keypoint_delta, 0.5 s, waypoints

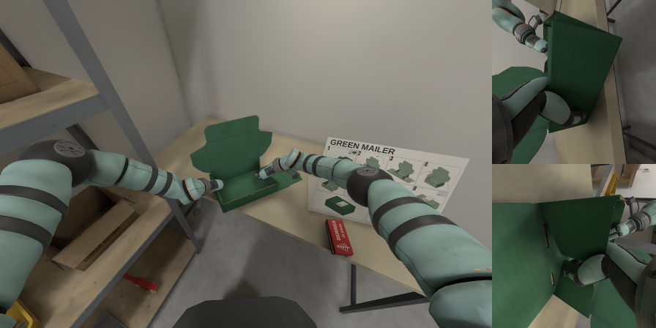R 69 585 519, -27 71 66, -85 15 -51, 0, tips 18 36 102, 17 45 106, 4 39 104. L -130 582 435, -23 82 53, -91 1 -42, 9, tips 12 -25 104, 17 -48 105, 3 -46 105. Base. Head -3 39. Camera 613, 0 71 71, 100 -1 0

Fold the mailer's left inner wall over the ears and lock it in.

R503509494497489510497490510t501530481i498474485m501491494 L500500500508501504492501497t500496499i500500500m501503499 B500500500
